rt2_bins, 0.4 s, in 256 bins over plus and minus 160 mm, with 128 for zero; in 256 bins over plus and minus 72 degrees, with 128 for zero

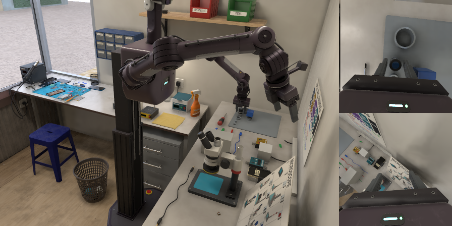R 677 -213 497, 35 31 -88, 68 -74 0, 76. L 425 670 46, 2 34 -94, 100 -3 1, 45. Base. Camera 632 -1124 904, -35 82 -46, 91 41 3

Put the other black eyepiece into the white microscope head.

0 128 128 128 128 128 128 79 128 127 128 128 128 128 255 128 128 128
